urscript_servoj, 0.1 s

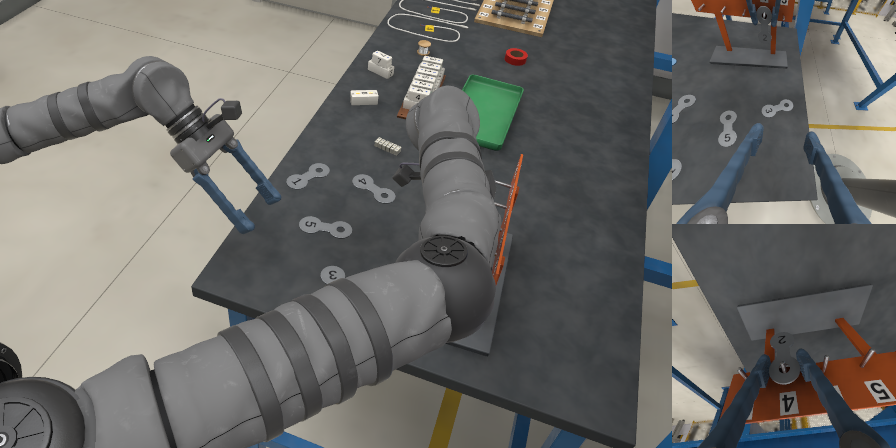R joints 92 38 -102 63 -142 107 -107, 678 -437 944, 7 -41 -91, 99 16 0, 39. L joints 59 19 -57 82 -118 84 -66, 580 -76 944, -1 -71 -71, -100 1 -1, 64. Camera -29 -503 1672, 63 29 -72, 46 -88 5
servoj([1.5995, 0.6620, -1.7722, 1.0988, -2.4754, 1.8645, -1.8625]) # right
rq_move(174) # right
servoj([1.0337, 0.3275, -0.9918, 1.4370, -2.0611, 1.4579, -1.1483]) # left
rq_move(123) # left

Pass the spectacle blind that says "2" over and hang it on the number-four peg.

servoj([1.5985, 0.6637, -1.7721, 1.1009, -2.4764, 1.8629, -1.8606]) # right
rq_move(131) # right
